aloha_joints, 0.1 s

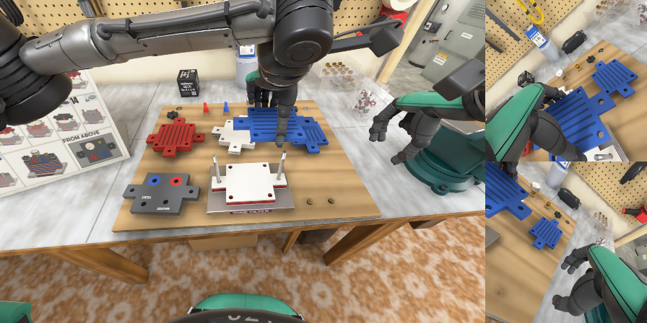R joints 138 91 -117 139 -102 74 -136, 389 -260 145, 0 0 -100, 99 12 0, 46, tips 15 16 125, 24 77 125, 6 77 126, -10 40 66, -21 39 60. L joints 103 19 -81 112 63 -102 94, 433 -43 165, 3 -2 -100, -99 -11 -2, 96, tips 15 13 123, 21 -105 125, 4 -104 125, -12 -104 122, -28 -99 105. Torso joints 290. Base. Head 3 44. Camera 116 4 393, 66 4 -75, 5 -100 0
[1.798, 0.334, -1.419, 1.947, 1.100, -1.772, 1.640, 1.00, 0.015, 0.013, 0.123, 0.021, -0.105, 0.125, 0.004, -0.104, 0.125, -0.012, -0.104, 0.122, -0.028, -0.099, 0.105, 2.417, 1.580, -2.034, 2.424, -1.778, 1.298, -2.374, 0.48, 0.015, 0.016, 0.125, 0.024, 0.077, 0.125, 0.006, 0.077, 0.126, -0.010, 0.040, 0.066, -0.021, 0.039, 0.060, 0.290, 0.000, 0.000, 0.000, 0.054, 0.766]

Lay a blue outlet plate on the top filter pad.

[1.889, 0.434, -1.456, 2.124, 1.217, -1.771, 1.741, 0.92, 0.015, 0.003, 0.126, 0.021, -0.100, 0.126, 0.004, -0.103, 0.126, -0.012, -0.102, 0.122, -0.028, -0.099, 0.105, 2.421, 1.578, -2.033, 2.423, -1.775, 1.300, -2.374, 0.48, 0.015, 0.016, 0.125, 0.024, 0.077, 0.125, 0.006, 0.077, 0.126, -0.010, 0.041, 0.066, -0.021, 0.039, 0.060, 0.289, 0.000, 0.000, 0.000, 0.053, 0.764]
